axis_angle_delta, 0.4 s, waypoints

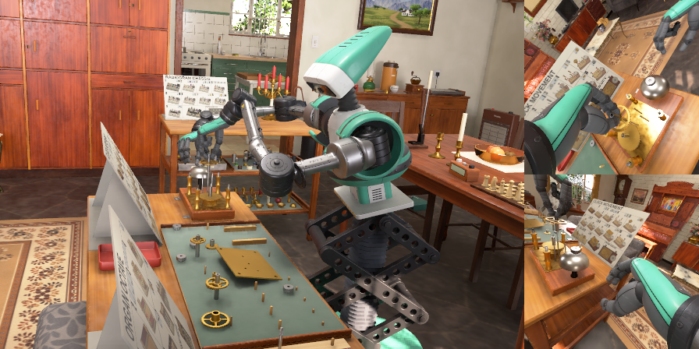R 591 -296 97, -6 52 -85, 71 62 33, 36, tips 15 21 124, 24 72 125, 7 72 126, -10 41 66, -21 40 59. L 536 -42 188, 1 0 -100, -95 30 -1, 1, tips 15 -37 125, 24 -53 126, 6 -53 126, -10 -41 59, -22 -41 54. Base. Camera 594 1579 595, -14 -95 -27, -99 12 8

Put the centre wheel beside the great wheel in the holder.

right gripper: 3.6; thumb: 0.0 0.0 0.0; middle: 0.0 0.0 0.0; little: -0.1 0.0 -0.1
left position: 0.0 0.0 -0.6; gripper: 0.0; thumb: 0.0 -0.7 -0.2; index: -0.1 0.3 -0.1; middle: -0.1 0.4 -0.2; ring: 0.0 0.0 0.1; little: 0.0 0.0 0.0
base: 0.0 0.0 0.0
